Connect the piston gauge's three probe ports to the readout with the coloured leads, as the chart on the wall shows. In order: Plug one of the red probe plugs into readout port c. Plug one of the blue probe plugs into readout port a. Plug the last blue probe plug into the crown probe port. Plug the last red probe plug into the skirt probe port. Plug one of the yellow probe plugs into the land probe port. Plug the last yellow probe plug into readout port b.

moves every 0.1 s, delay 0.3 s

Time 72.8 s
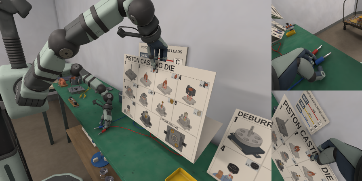C523 R523530386505600505562493578000t513532604i518543606m504540603r491538601e445509374 L450642446460588475447500585011t515478590i514444591m505463563r492467555e400563502

L497500499t500495500i500504500
Li500504501
L498500498i501504500
Li501505500
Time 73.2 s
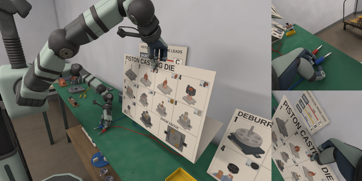C523 R523530386505600505562493578000t513532604i518543606m504540603r491538601e445509374 L450642445460588475447500585010t515477590i514444591m505463562r492467556e400563502

L499501499i501505500
Lt500499500i500503500
Lt500497498i500504498m500500499r499499499
Rm501488492r500497498 Lt501488494i502511493m500500497r499500498
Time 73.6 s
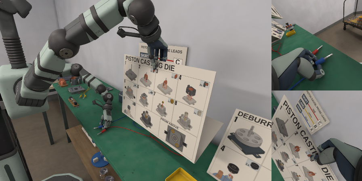C523 R523530386505600505562493578000t513532604i518543606m504540603r491538601e445509374 L450642445460588475447500585004t515473590i515449592m505463562r492467556e400563502

Lt502481489i504518488r500500497
Lt502481489m500500497
Li503517489m500500497r500500498
Lr500500498
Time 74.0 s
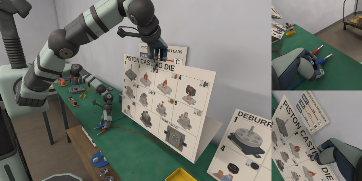C523 R523530386505600505562493578000t513532604i518543606m504540603r490538601e445509374 L450643445460588475447500585002t515472589i516451590m505463561r491466555e400563502

Li504517489m500500497r500500498
Lt502482490r500500498
hold
L498496501500499500500m500500498r500500498
